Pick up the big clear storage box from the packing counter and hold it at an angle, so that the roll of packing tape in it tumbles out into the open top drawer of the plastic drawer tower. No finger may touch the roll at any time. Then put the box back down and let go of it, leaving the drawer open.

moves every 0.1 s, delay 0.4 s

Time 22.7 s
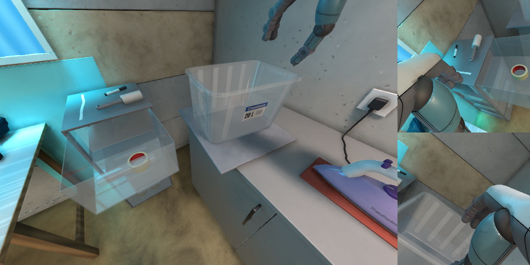C542 R552513344490593537458463583080t521508653i530609655m506608654e656510238 L351514289500600499478499402119t522514652i530370654m506370654e329535183

done
